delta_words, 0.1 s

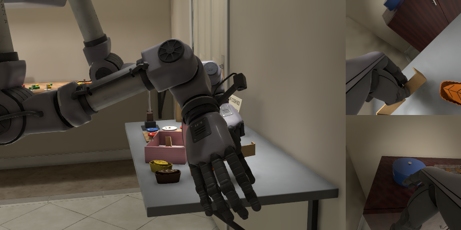R 111 257 600, 49 86 -11, -20 -1 -98, 96, tips 15 -12 123, 26 105 124, 5 106 125, -16 106 122, -40 102 103. L 158 374 1181, 21 98 6, -18 -2 98, 0, tips 15 -40 124, 21 -54 126, 5 -52 125, -12 -42 58, -28 -40 52. Base. Camera 1247, -1 21 98, 100 3 0

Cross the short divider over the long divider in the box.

R right 0 tipaway 0t500500500 L left 57 up 10 away 21 tipaway 2 cw 11t501492497i500503498m500504498r500501501l500501501 B500500500
